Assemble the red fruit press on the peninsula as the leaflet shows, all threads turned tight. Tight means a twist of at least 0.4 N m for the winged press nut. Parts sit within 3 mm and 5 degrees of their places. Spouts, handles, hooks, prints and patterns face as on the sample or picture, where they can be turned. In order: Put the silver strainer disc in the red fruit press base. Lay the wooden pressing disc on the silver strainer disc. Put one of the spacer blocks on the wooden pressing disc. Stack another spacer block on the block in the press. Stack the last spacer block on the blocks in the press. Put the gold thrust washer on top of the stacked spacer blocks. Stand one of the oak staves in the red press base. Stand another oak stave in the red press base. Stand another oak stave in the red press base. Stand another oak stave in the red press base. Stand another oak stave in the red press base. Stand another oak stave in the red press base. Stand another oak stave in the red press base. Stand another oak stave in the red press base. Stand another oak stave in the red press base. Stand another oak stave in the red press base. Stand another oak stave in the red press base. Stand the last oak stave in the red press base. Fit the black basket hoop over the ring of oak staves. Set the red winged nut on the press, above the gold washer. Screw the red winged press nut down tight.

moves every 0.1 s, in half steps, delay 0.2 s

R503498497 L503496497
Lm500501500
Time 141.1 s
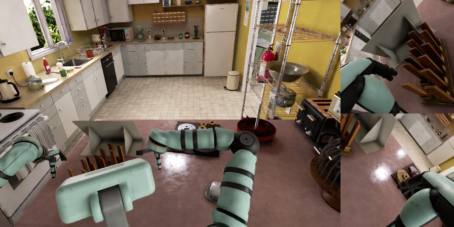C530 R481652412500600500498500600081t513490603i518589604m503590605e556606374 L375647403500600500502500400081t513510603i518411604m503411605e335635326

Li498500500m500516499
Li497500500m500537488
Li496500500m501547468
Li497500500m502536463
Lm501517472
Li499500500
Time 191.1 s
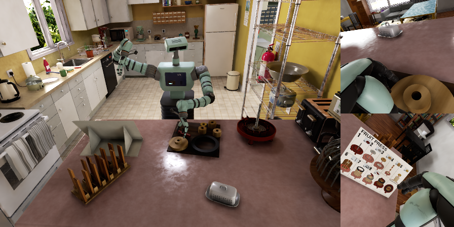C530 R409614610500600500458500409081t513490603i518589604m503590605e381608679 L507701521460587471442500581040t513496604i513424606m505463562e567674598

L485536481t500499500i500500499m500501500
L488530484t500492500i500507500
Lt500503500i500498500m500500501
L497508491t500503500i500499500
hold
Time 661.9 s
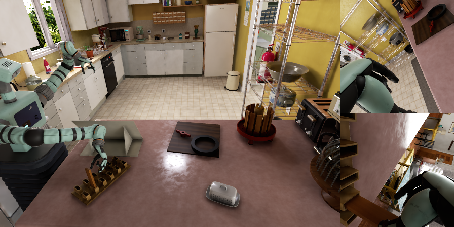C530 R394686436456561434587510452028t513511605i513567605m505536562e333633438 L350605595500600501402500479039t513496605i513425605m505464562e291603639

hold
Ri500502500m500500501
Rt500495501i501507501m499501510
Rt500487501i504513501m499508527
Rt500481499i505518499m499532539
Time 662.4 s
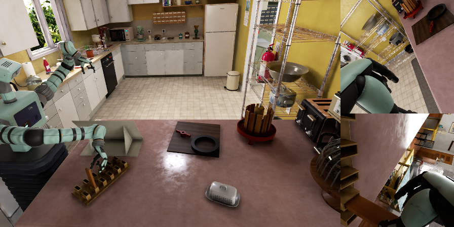C530 R394686436456561434587510452028t513511605i513568605m505536563e333633438 L350605595500600501402500479039t513496605i513425605m505464562e291603639

Rt500483498i505516498m501550532
Ri504510498m501540516
Rm501525502
Rm500511500
Rm500507500
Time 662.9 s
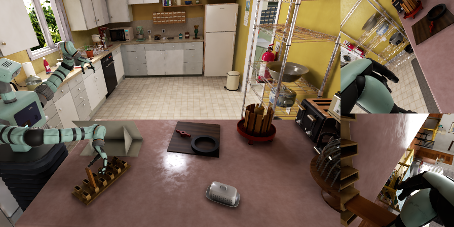C530 R394686436456561434587510452081t513491604i519589604m505581606e333633438 L350605595500600501402500479039t513496605i513425605m505464562e291603639

hold
hold
R494492497507492499500t500501501i500498501m500498500
R493486496514486498500t500504501i500497501m500497500
R493482493517482495500t500507502i500499500m500499500
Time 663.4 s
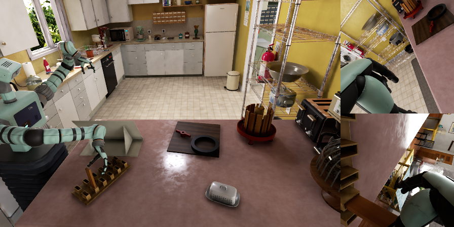C530 R394686436457561434587511453081t512490603i520589604m505590605e333632436 L350605595500600501402500479039t513496605i513425605m505464562e291603639

R492480491520478495500t500512503i500497501m500497501
R490480493521478493500t500504500i500496500m500496500
R492480494521478493500t500502499i500494500
R493480493521478493500m500497500
R493480493521478493500t500502500i500496500m500496500
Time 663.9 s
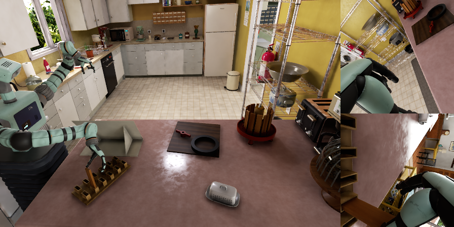C530 R393682435473574439595513473073t512499605i520584606m505585606e326626421 L350605594500600501402500479039t513496605i513425605m505464562e291603639

R493480493520478495500t500503500i500496500m500496500
R492480491520478495500t500505500i500494500m500496499
R493480493521478496500m500496500
R493480493520476498500t500504500i500495500m500495500
R493480493517476498500t500504500m500495500
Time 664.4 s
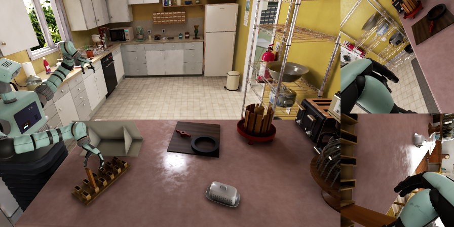C530 R393677434489586450599511497063t513502605i520576605m505579605e317624407 L350605594500600500402500479039t513496605i513425605m505464562e291603639

R493480493516478499500t500504500i500495500m500495500
R493482493516478499500t500504500m500495500
R493482493516478499500t500504500i500495500m500495500
R494482494514476500500t500504500m500495500
R494480494513476499500t500504500i500495500m500495500
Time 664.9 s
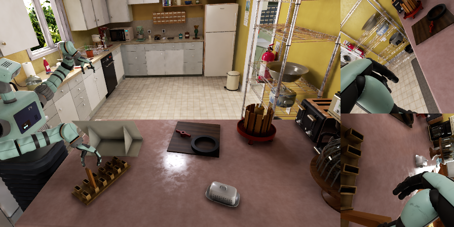C530 R392673433500593464598508520051t513508605i520570605m505572605e309624399 L350605594500600501402500479039t513496605i513425605m505464562e291603639

R495480491511476500500t500504500m500495500
R493482493511476503500t500504500i500495500m500495500
R494482494511476503500t500504500m500495500
R494484494511476503500t500504500i500496500m500495500
R494484494511474503500t500504500i500496500m500495500
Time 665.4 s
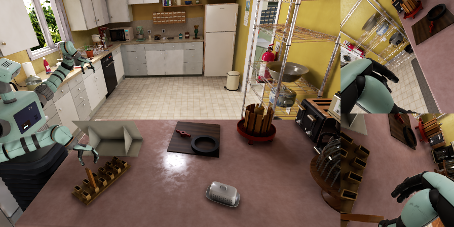C530 R391669432506597475590506543039t513513605i520564605m505565605e304625395 L350605594500600501402500479039t513496605i513425605m505464562e291603639

R495486491513472505500t500504500i500496500m501495500
R493490490514470506500t500505500i500496500
R493494490514468506500t500505500i500497500m500497500
R493502490514468506500t500502500i501500500m500499500
R493508490514468509500t501506499i500497500m500496499
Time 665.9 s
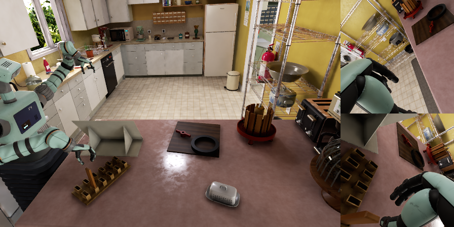C530 R390666430506599489575503566026t513519605i520558605m506558605e303628394 L350605594500600501402500479039t513496605i513425605m505464562e291603639

R493510490511474509500t500502500i500499500m500499500
R494508494507480507500t500507498i500497499m500496499
R496504498504488504500t500499500i501500500m500501500
Rt500499500i500501500
Ri500501501
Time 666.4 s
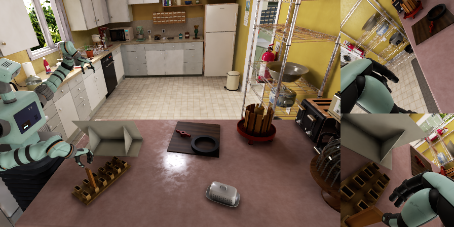C530 R389668428500600500557500582017t513525604i520555605m506554605e306632396 L351605594500600501402500479039t513496605i513425605m505464562e291603639

hold
R497498500
R497510500
R497524500500498500500
R497532500e504510502
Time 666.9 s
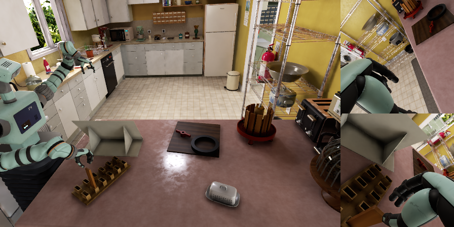C530 R389669428500600500556500583020t513523604i520556606m506556605e306633396 L350605594500600501402500479039t513496605i513425605m505464562e291603639

R497536500499498501500
R497530500
R496524501
R496512501
R497502500
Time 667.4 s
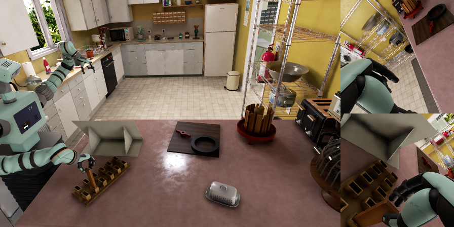C530 R389678428499600500555501584020t513523604i520556606m506556605e306636396 L350605594500600501402500479039t513496605i513425605m505464562e291603639

hold
hold
Rt500502500i500496499m500498500
Rt500504500i500494499m500496500
Ri500494500m500496500
Rt500504500m500496500
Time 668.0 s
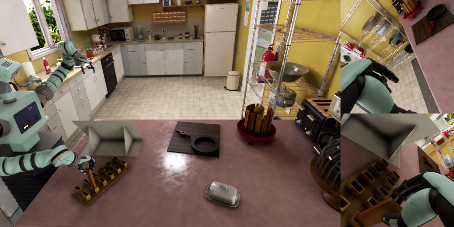C530 R389679428499600500555500584017t513524604i520553605m506554605e306636396 L350605594500600501402500479039t513496605i513425605m505464562e291603639

Rt500503500i500497500m500496500
Rt500503500m500496500
Ri500499500m500499500
Rt500506498i499496499m500498499
Rt501512495i498493497m499495497
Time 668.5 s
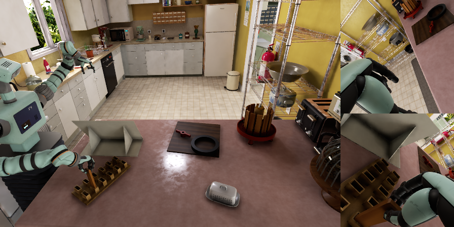C530 R388679428499600500555500584009t513528604i520549605m506550605e306636396 L350605594500600501402500479039t513496605i513425605m505464562e291603639

Rt502517493i498491496m499492496
hold
Ri499491497
hold
hold
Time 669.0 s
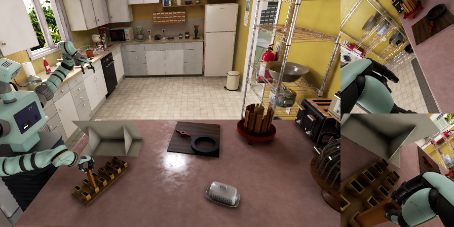C530 R389679428499600500555500584006t513530603i520548605m505549604e306636396 L350605594500600501402500479039t513496605i513425605m505464562e291603639

R497492500
R497488500
R497484500
R499480501
R499478501
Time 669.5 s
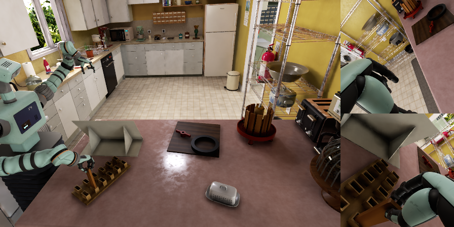C530 R388678428499600500555500584006t513530603i520548605m505549604e306635396 L350605594500600501402500479039t513496605i513425605m505464562e291603639

R497480500
R497486500
R497494500
hold
hold
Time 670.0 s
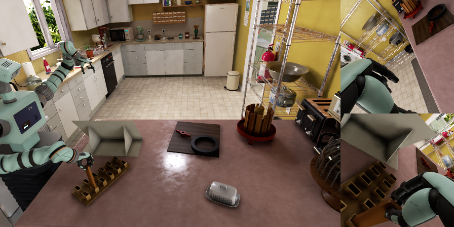C530 R388674428499600500555500584006t513530603i520548605m505549604e306634396 L350605594500600501402500479039t513496605i513425605m505464562e291603639

R497478500
R499458499
R496436490500510500500
R493420481500520500500
R491416473499528499500
R491416467501532499500
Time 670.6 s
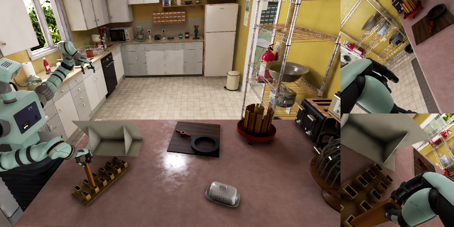C530 R388664426499600500559500581006t513530603i520548605m505549604e305628395 L351605594500600501402500479039t513496605i513425605m505464562e291603639

R491416464501534499500
R491414464500534500500
R491414464500534500500e484454501
R492410463500534500500e490450507
R490408463500534500500
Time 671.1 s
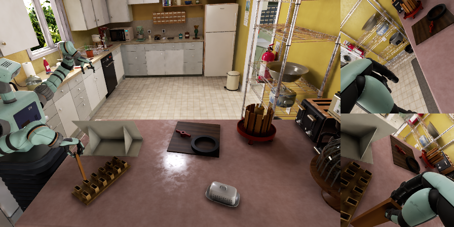C530 R387641417500600500581500558006t513530603i520548605m505549604e299616393 L350605594500600501402500479039t513496605i513425605m505464562e291603639

R490408463500532500500
R490410463497530500500
R491416464497530500500
R494434473500524500500
R495454483500516500500i498490496
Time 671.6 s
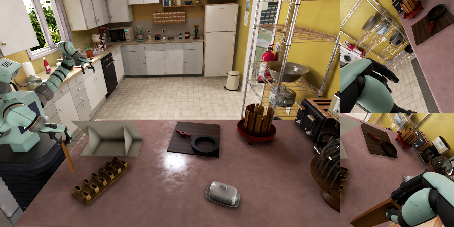C530 R385617406500600500595500531006t513530603i520548605m505549604e299605397 L350605594500600501402500479039t513496605i513425605m505464562e291603639

R495474491
R497490497499502499500
hold
hold
hold
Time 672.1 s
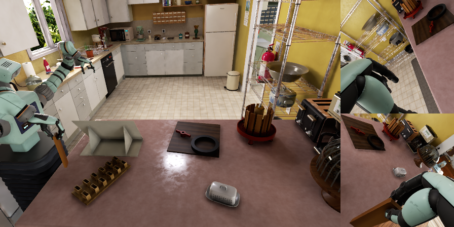C530 R384609403500600500598500521005t513530603i521547605m505549604e299602399 L350605594500600501402500479039t513496605i513425605m505464562e291603639

B500503500
B500509500
B499515500
B499521500
B498527500
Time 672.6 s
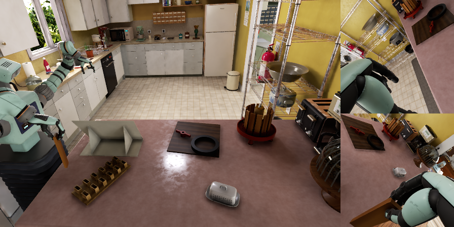C530 R384610404500600501598500521005t513530603i521547605m505549604e300602403 L350605595500600501402500479039t513496605i513425605m505464562e291603642

B498532500
B498538500
B498543500
B497547500
B497552500
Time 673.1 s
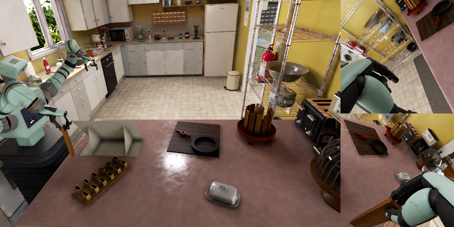C530 R385609422500600500598500521005t513530603i521547605m505549604e300602422 L351605614500600501402500479039t513496605i513425605m505464562e292603661

B497557499
B497560499
B497563500
B496566500
B496568500
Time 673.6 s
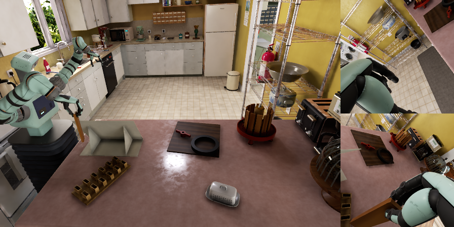C530 R386609453500600500598500521005t513530603i521547605m505549604e301602453 L352605644500600501402500480039t513496605i513425605m505464562e293603693

B496570500
B496571500
B496571500
B497571500
B497571500
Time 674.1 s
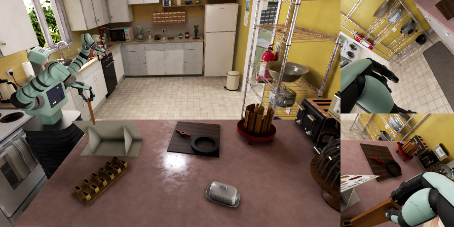C530 R387609492500600500598500521005t513530603i521547605m505549604e303602492 L354605683500600501402500480039t513496605i513425605m505464562e295603732

B496571499
Ri497489496m500494498 B496570499
B496568500
R494496500 B496565500
B497561500
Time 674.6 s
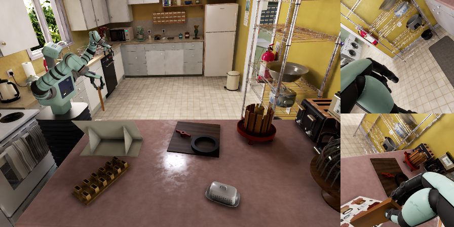C530 R389609531500600500598500521006t513530603i520547605m505549605e304602531 L356605723500600501402500480039t513496605i513425605m505464562e297603771

B497559500
B497555500
B497551500
B498546500
B498541500
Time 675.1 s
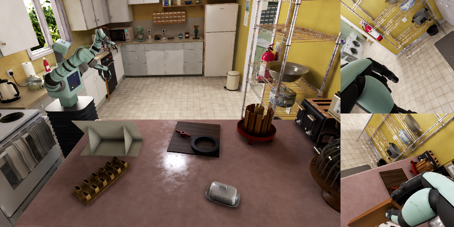C530 R390609564500600500598500521006t513530603i520547605m506549605e305602563 L357605756500600500402500480039t513496605i513425605m505464562e298603803

B498536500
B498530499
B499524499
B499519500
B499513500
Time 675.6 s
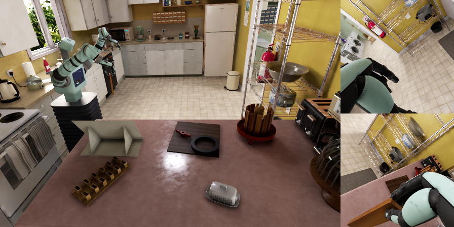C530 R391609585500600500598500520006t513530603i520547605m506549605e306602582 L358605776500600500402500480039t513496605i513425605m505464562e299603821

B500506500
hold
B503500500
B508500500
B512500500
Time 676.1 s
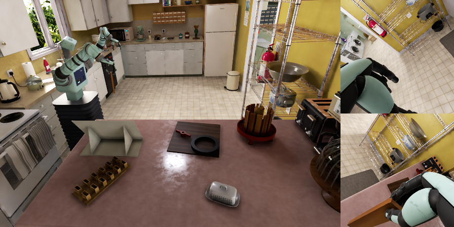C530 R391609589500600500598500520006t513530603i520547605m506549605e307602585 L358605781500600500402500480039t513496605i513425605m505464562e300603825

Rt503515495m499493496 B515500500
B519500500
B523500501
B527499501
B531499500
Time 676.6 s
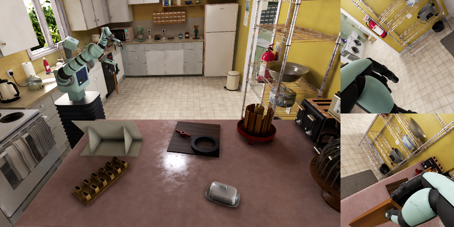C530 R399609588500600500598500520006t513530604i520547605m505548604e316602585 L366605780500600501402500480039t513496605i513425605m505464562e309604824

Ri498490496m500495498 B536500501
B539500501
B541499499
Rt503514495i497491496 B544498499
Rt503513495 B547498500
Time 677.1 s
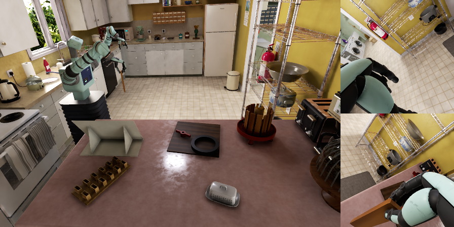C530 R414607587501600500598499521006t513530604i520547605m505549605e340603585 L381604779501600500402501479039t513496605i513425605m505464562e332603821

R511494506i498491496 B549499500
B551500500
Rt503515495i499490496 B554500501
Rt503516494 B556500501
Rm499494497 B559499501
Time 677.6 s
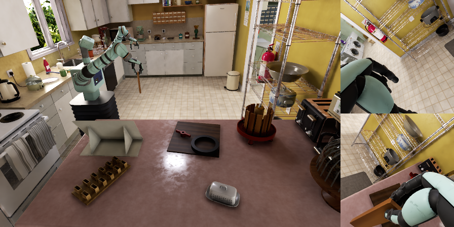C530 R444608584500600500598500521006t513529604i520547605m506548605e368602582 L411605775500600500402500480039t513496605i513425605m505464562e359604818

R516504490 B561499500
B563499500
B565499501
B566500501
B568500502
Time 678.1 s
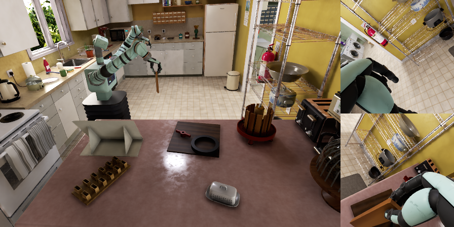C530 R479609580500600500598500521006t513530604i520547605m505548604e402602579 L445605771500600501402500479039t513496605i513425605m505464562e393604814

B570499501
R480500488 B570497501
R473496495 B569498500
B568499500
B568500500
